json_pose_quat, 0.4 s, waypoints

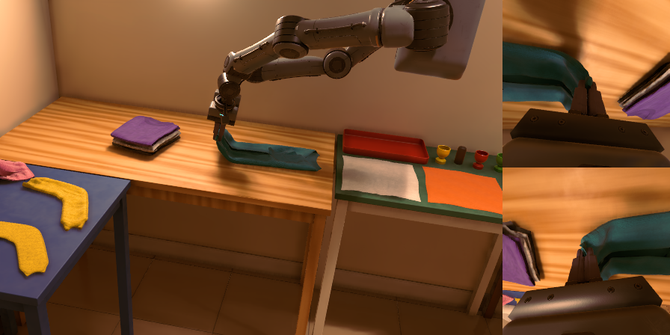R 649 -99 888, 12 15 -98, -96 -23 -15, 4. L 626 0 890, 20 -16 -97, 96 22 16, 7. Base. Camera 92 1498 1628, 23 -85 -47, -95 -30 7
{"right": {"position": [0.649, -0.099, 0.888], "rotation": [0.097, -0.783, 0.615, -0.001], "gripper": 0.004}, "left": {"position": [0.626, 0.000, 0.890], "rotation": [0.126, 0.624, 0.771, 0.001], "gripper": 0.007}, "base": [0.000, 0.000, 0.000]}

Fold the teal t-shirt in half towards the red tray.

{"right": {"position": [0.649, -0.100, 0.891], "rotation": [0.098, -0.783, 0.615, -0.001], "gripper": 0.000}, "left": {"position": [0.624, -0.001, 0.892], "rotation": [0.130, 0.624, 0.770, 0.003], "gripper": 0.006}}
